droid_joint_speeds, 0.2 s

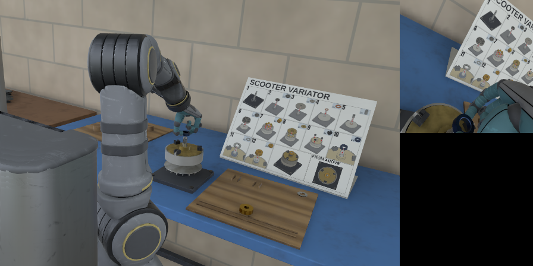R joints 30 -6 52 111 -27 44 70, 470 120 132, 9 15 -98, 87 -49 0, 10, tips 15 23 90, 15 55 91, 5 37 53. Torso joints 444. Base. Camera -340 -296 456, 86 40 -32, 45 -89 9

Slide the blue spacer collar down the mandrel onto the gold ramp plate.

[0.00, 0.16, 0.10, -0.07, -0.23, 0.16, 0.13, 1.00, 0.000, 0.000, 0.000, 0.000, 0.000, 0.000, 0.000, 0.000, 0.000, 0.000, 0.000, 0.000, 0.00]
